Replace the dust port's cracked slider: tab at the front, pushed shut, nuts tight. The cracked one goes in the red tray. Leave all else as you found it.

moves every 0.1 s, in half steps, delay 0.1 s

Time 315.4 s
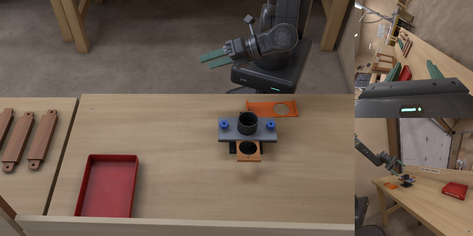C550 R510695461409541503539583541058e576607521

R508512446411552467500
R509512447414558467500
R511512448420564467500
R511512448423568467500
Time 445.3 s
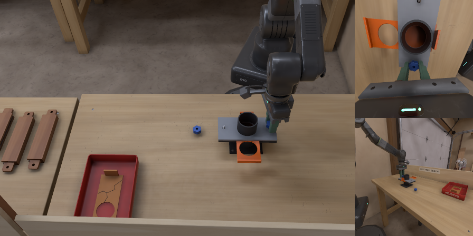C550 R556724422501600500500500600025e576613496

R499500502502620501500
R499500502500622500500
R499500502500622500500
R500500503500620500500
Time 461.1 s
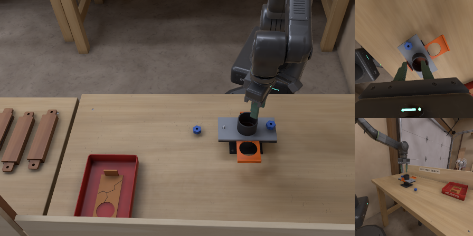C550 R543708425500600500455501411037e573611503

R416516520500412500500
R416524517500412500500
R416530517499410502500
R418536518500410503500
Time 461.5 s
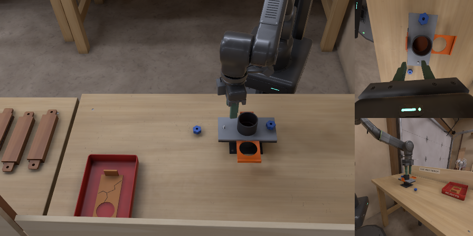C550 R525711428501600500518500402040e566612500

R422542519502410501500
R430548516500410500500
R438552512500412500500
R458546511499428502500
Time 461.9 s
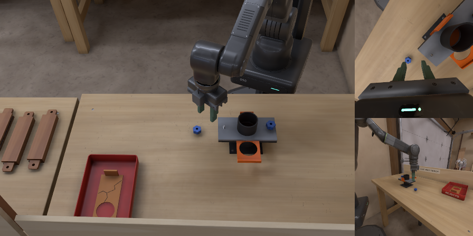C550 R508721431500600501575500434040e558616494

R478538507499448502500
R493520505499472502500
R500506500500490500500
hold
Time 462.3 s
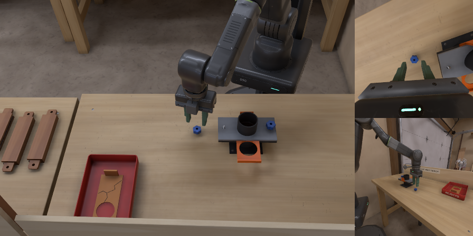C550 R501729433500600500595500469040e553619490

R502498501
hold
hold
R503498500
hold
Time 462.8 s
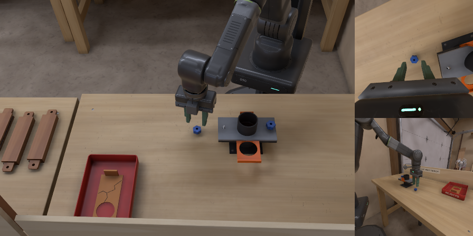C550 R501729433500600500595500470040e553619490

hold
hold
R502522501
R502544501
R502552501
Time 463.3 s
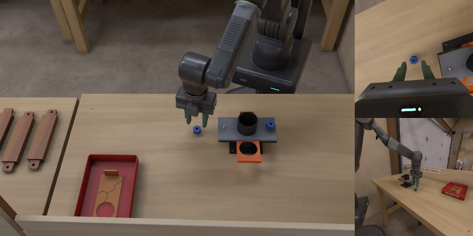C550 R502732433500600500595500470040e552619489

R502542501499500502500
R503528503
R502512501
R500504503
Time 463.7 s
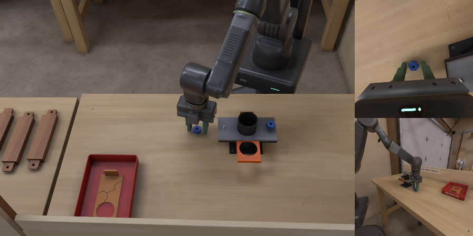C550 R502740433500600500595500470040e550622485

hold
hold
R502498501500500500460
hold
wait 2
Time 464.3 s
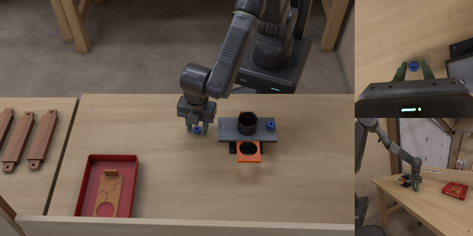C550 R502741433500600500595500470040e550622485

hold
hold
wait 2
R503480500500486500500
R506458500500466500500
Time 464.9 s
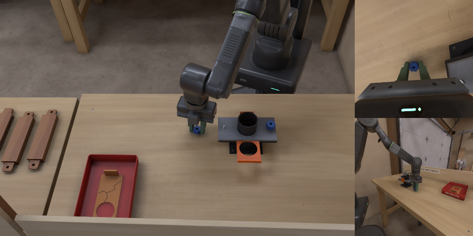C550 R502741433500600500595500470025e550622485

R515442495500436500500
R525438490500412500500
R532438485500398500500
R536444484500392500500
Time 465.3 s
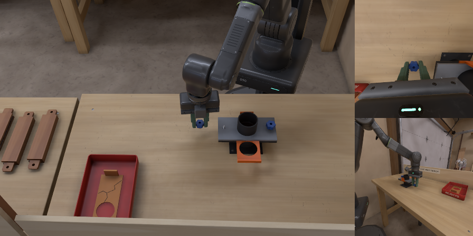C550 R505730431500600500599500513025e554618490

R539452483500390500500
R540458485500390500500
R540466485500390500500
R539474483500390500500
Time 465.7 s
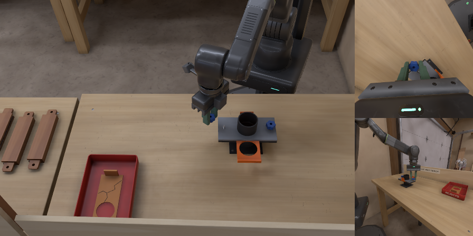C550 R513719428500600500559500581025e560615493

R534488485500394500500
R530500487500400500500
R521512492500418500500
R511518496498440499500
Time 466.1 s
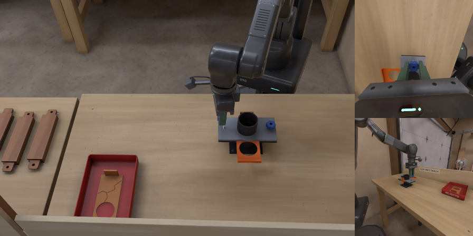C550 R520716424500600500484500599025e563615494

R504514501498468499500
hold
hold
hold
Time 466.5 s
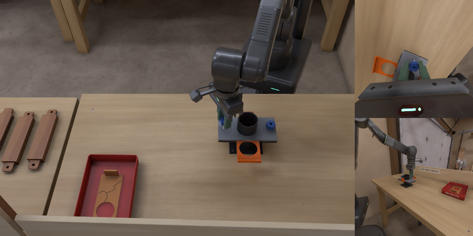C550 R522719423500600500457500590025e563615493

R500508503
R500518503502500501500
R499520502
R500514500500508500500
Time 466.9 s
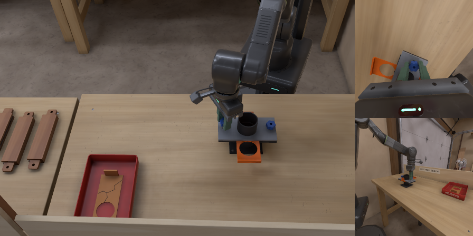C550 R521722424500600500458500591025e563616492

R502508501500548500500
R502502501499590502500
R502502501500612500500
R500502500500618500500
